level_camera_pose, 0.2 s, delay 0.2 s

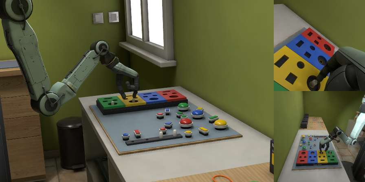R -63 485 1938, 0 100 0, 97 0 25, 14, tips 20 34 149, 20 83 152, 8 52 90, -14 48 79. Base. Camera 572, -1 24 97, 100 5 0
R484621734500600500597500525014t500500500i500500500m500500500r500500500 B500500500

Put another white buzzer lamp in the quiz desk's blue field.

R484621734500600500597500525013i500496499
